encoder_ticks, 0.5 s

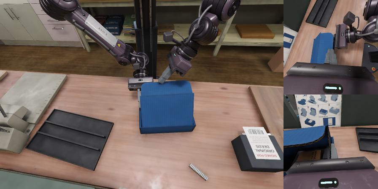R joints 75 22 -140 94 26 -76 116, 557 -111 898, 91 -10 -40, -13 -99 -3, 2. L joints 97 29 -120 95 -28 13 62, 517 -20 999, 8 -58 -81, -98 10 -17, 0. Torso joints 831. Base. Camera 869 -117 1390, -60 2 -80, 12 99 -7
2907,2300,457,3121,2344,1188,3363,2,3156,2382,686,3131,1727,2194,2750,0,831,0,0,2048

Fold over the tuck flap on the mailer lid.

2906,2301,456,3121,2346,1192,3365,4,3037,2383,690,3014,1834,2267,2659,0,833,0,0,2048
